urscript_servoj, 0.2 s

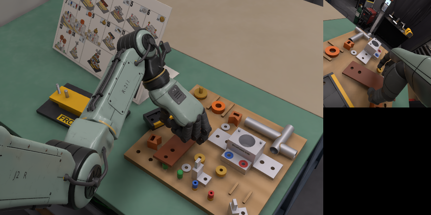R joints -3 25 74 -37 -107 99, 614 -93 71, 0 0 -100, -25 -97 0, 47, tips 21 11 143, 21 103 146, 8 51 99, -13 48 80. Torso joints 807. Base. Camera 15 -265 819, 64 25 -73, 36 -93 -1
servoj([-0.0555, 0.4314, 1.2867, -0.6416, -1.8747, 1.7309])
rq_move(151)
set_thumb([0.021, 0.011, 0.143])
set_index([0.021, 0.103, 0.146])
set_middle([0.008, 0.051, 0.099])
set_ring([-0.013, 0.048, 0.080])
set_torso([0.807])
set_base([0.000, 0.000, 0.0000])

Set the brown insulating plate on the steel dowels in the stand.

rq_move(31)
set_thumb([0.019, -0.011, 0.148])
set_index([0.030, 0.124, 0.150])
set_middle([0.008, 0.115, 0.150])
set_base([0.000, 0.000, -0.0002])
